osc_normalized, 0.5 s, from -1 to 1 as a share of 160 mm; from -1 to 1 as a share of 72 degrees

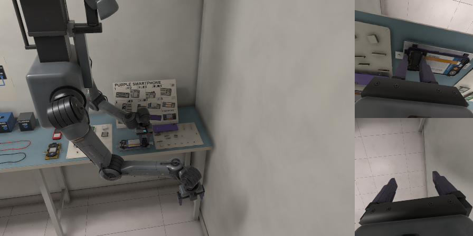R 515 -317 56, 11 24 -97, 99 5 13, 94. L 354 188 31, 0 15 -99, -100 2 0, 32. Base. Camera 239 -1137 1106, 19 80 -56, 98 -21 3

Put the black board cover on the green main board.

[0.000, 0.000, 0.000, 0.000, 0.000, 0.000, -1.00, 0.002, 0.003, -0.008, 0.000, 0.000, 0.000, 0.17, 0.000, 0.000, 0.000]
